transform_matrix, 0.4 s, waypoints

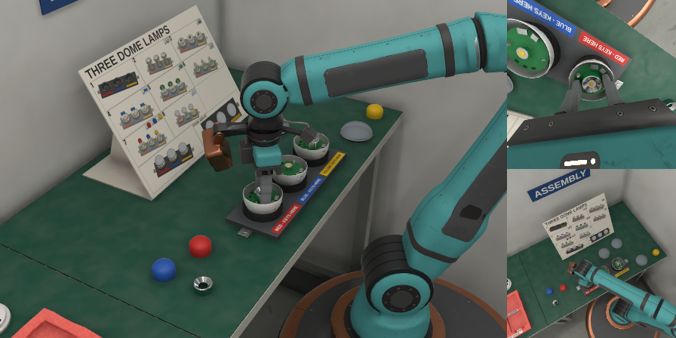R 258 214 861, 0 0 -100, -86 50 0, 40. Camera -503 890 1612, 63 -54 -57, -65 -76 0
matrix: -0.503 -0.864 0.004 0.258 -0.864 0.503 -0.002 0.214 0.000 -0.004 -1.000 0.861; gripper: 0.040

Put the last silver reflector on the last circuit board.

matrix: -0.503 -0.864 0.004 0.250 -0.864 0.503 -0.002 0.229 0.000 -0.005 -1.000 0.887
